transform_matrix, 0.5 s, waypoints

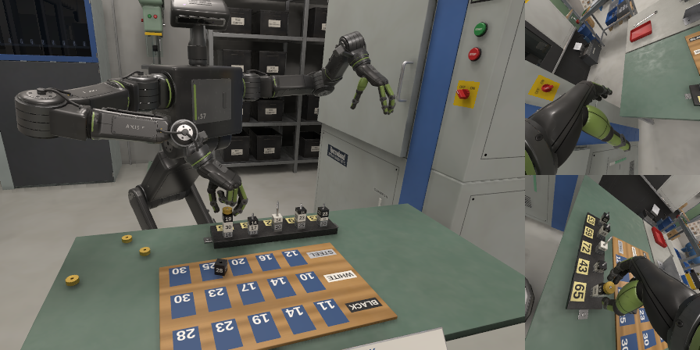R 397 -186 103, 0 -2 -100, 79 62 -1, 35, tips 15 22 124, 24 71 125, 7 72 125, -10 40 65, -22 39 59. L 501 329 336, 0 0 -100, -100 0 0, 96, tips 15 12 123, 21 -106 124, 4 -106 125, -13 -107 122, -28 -104 102. Base. Camera 994 -674 480, -65 68 -34, 71 70 3
right matrix: -0.618 0.786 0.004 0.397 0.786 0.618 -0.017 -0.186 -0.016 -0.007 -1.000 0.103; gripper: 0.035; thumb: 0.015 0.022 0.124; index: 0.024 0.071 0.125; middle: 0.007 0.072 0.125; ring: -0.010 0.040 0.065; little: -0.022 0.039 0.059
left matrix: -0.003 -1.000 0.000 0.501 -1.000 0.003 -0.004 0.329 0.004 0.000 -1.000 0.336; gripper: 0.096; thumb: 0.015 0.012 0.123; index: 0.021 -0.106 0.124; middle: 0.004 -0.106 0.125; ring: -0.013 -0.107 0.122; little: -0.028 -0.104 0.102
base: 0.000 0.000 0.000

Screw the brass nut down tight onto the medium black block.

right matrix: -0.984 0.178 0.002 0.397 0.178 0.984 -0.005 -0.185 -0.003 -0.005 -1.000 0.104; gripper: 0.034; thumb: 0.015 0.023 0.124; index: 0.024 0.070 0.125; middle: 0.007 0.070 0.125; ring: -0.010 0.040 0.066; little: -0.021 0.039 0.059
left matrix: -0.003 -1.000 0.000 0.501 -1.000 0.003 -0.003 0.329 0.003 0.000 -1.000 0.336
